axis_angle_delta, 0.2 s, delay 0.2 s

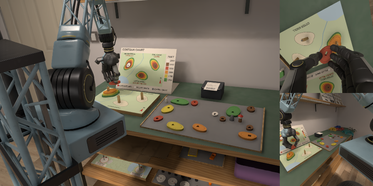R 561 484 144, 1 0 -100, 13 99 0, 23, tips 0 -25 177, 30 20 178, 0 22 179, -30 17 179. Base. Camera -219 -661 661, 59 69 -42, 73 -68 -9

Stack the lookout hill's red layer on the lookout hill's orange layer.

position: -1.7 4.9 -1.2; rotation: 0.05 0.00 1.00 9.7; gripper: 0.8; thumb: 0.0 1.1 -0.3; index: 0.0 -0.4 -0.1; middle: 0.0 -0.7 -0.2; ring: 0.0 -0.6 -0.2
base: 0.0 0.0 0.0
